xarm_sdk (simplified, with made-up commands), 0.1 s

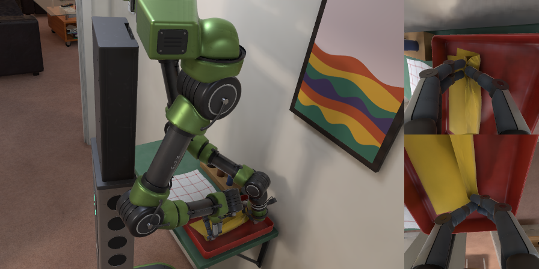R 220 -109 856, 0 0 -100, 24 -97 0, 0, tips 0 3 142, 12 6 147, -12 16 145. L 409 -49 849, 12 54 -84, 21 -84 -51, 0, tips 0 -3 142, 12 -19 146, -12 -19 146. Base. Camera -227 -966 1929, 32 77 -56, 94 -30 13
right.set_servo_cartesian([219.6, -108.8, 855.7, 179.7, 0.0, 13.8])
right.set_gripper_position(0)
right.move_thumb(0.0, 3.3, 142.4)
right.move_index(11.5, 5.9, 147.3)
right.move_middle(-11.5, 16.5, 144.6)
left.set_servo_cartesian([408.8, -48.6, 848.8, -148.8, -12.0, 6.7])
left.set_gripper_position(0)
left.move_thumb(0.0, -3.3, 141.9)
left.move_index(11.5, -18.9, 145.5)
left.move_middle(-11.5, -19.5, 145.7)
base.move(0.0, 0.0, 0.0)

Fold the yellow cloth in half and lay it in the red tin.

right.set_servo_cartesian([218.7, -106.3, 861.3, 179.7, 0.0, 13.8])
right.move_thumb(0.0, 13.6, 136.6)
right.move_index(11.5, -11.0, 139.2)
right.move_middle(-11.5, 12.2, 143.2)
left.set_servo_cartesian([409.7, -51.1, 857.7, -148.8, -12.0, 6.7])
left.move_thumb(0.0, -12.3, 136.6)
left.move_index(11.5, -9.9, 142.5)
left.move_middle(-11.5, -7.4, 141.6)
